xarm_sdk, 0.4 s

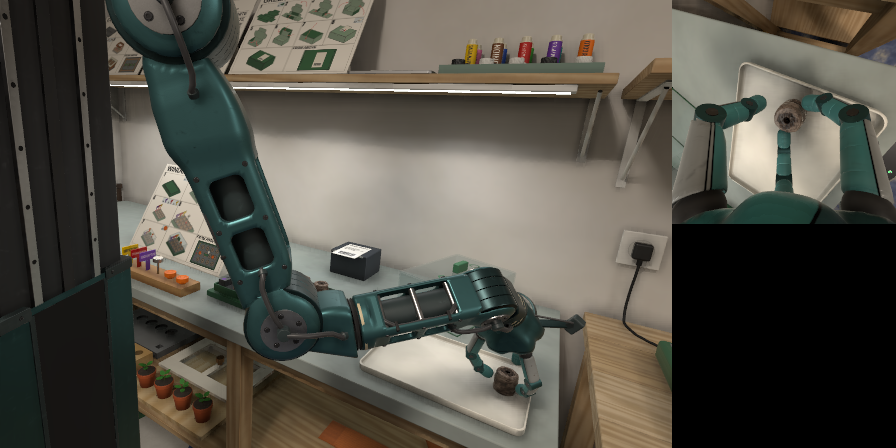R 547 219 40, 26 32 -91, -59 -70 -41, 48, tips 0 -33 152, 28 16 153, -28 16 152. Base. Camera 289 -395 421, -9 97 -24, 99 12 7
arm.set_servo_cartesian([546.6, 219.1, 40.4, -155.8, 0.2, -39.9])
arm.set_gripper_position(278)
arm.move_thumb(0.0, -32.5, 152.5)
arm.move_index(28.3, 16.4, 152.6)
arm.move_middle(-27.9, 16.1, 152.2)
base.move(0.0, 0.0, 0.0)

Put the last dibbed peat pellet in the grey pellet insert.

arm.set_servo_cartesian([545.0, 215.9, 39.9, -173.2, 0.2, -40.0])
arm.set_gripper_position(279)
arm.move_index(28.0, 16.7, 152.7)
arm.move_middle(-27.6, 15.8, 152.1)
